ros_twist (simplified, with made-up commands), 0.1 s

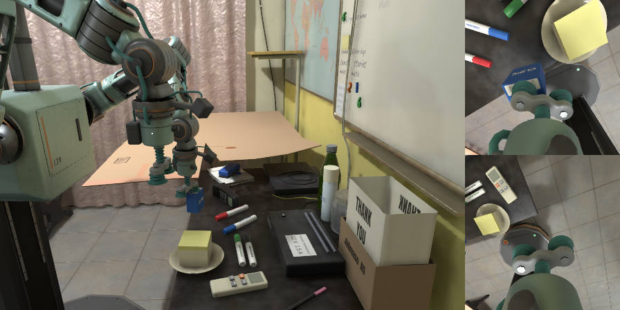R 500 -318 339, 0 0 -100, 0 -100 0, 40. L 463 6 161, -1 0 -100, -66 -75 1, 0. Camera 672 -828 541, -9 95 -30, 100 8 -3

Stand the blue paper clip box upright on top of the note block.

right_twist: {linear: {x: 0.000, y: 0.000, z: 0.000}, angular: {x: 0.00, y: 0.00, z: 0.00}}
right_gripper: {position: 0.040}
left_twist: {linear: {x: 0.042, y: -0.211, z: -0.001}, angular: {x: 0.00, y: 0.00, z: 0.00}}
left_gripper: {position: 0.000}
